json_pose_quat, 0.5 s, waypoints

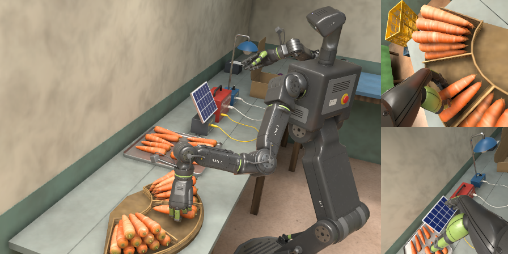R 415 10 388, 30 82 -49, 86 -45 -24, 96, tips 15 -12 123, 21 106 124, 4 106 125, -13 107 122, -28 104 102. L 28 707 52, 21 -38 -90, 57 -70 43, 25, tips 14 -27 125, 24 -66 125, 6 -67 126, -10 -43 56, -22 -41 51. Base. Camera -881 1528 915, 67 -62 -41, -64 -76 9
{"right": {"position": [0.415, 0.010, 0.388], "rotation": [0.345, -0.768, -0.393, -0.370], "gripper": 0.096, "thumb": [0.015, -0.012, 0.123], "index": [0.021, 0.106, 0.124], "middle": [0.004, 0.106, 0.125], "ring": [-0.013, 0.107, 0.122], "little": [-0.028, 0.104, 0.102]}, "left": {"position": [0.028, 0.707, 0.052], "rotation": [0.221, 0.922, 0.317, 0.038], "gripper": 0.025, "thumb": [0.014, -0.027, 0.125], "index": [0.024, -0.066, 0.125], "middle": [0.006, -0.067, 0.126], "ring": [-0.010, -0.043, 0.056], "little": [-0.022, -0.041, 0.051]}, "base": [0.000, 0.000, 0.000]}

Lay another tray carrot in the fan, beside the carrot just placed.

{"left": {"position": [0.034, 0.699, 0.040], "rotation": [0.220, 0.922, 0.316, 0.039], "gripper": 0.027, "thumb": [0.015, -0.025, 0.125], "index": [0.024, -0.068, 0.126], "middle": [0.006, -0.069, 0.126], "little": [-0.021, -0.041, 0.052]}}
